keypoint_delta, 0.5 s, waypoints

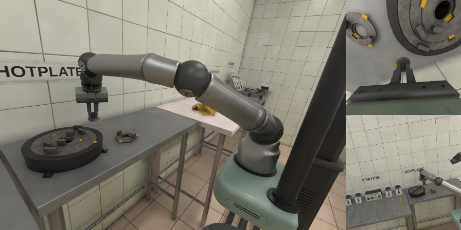R -321 252 644, -17 94 29, -87 0 -49, 12. Base. Camera 1213, 3 33 94, 100 -10 0

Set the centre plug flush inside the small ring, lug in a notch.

R513484491442499459485499453 B500500500
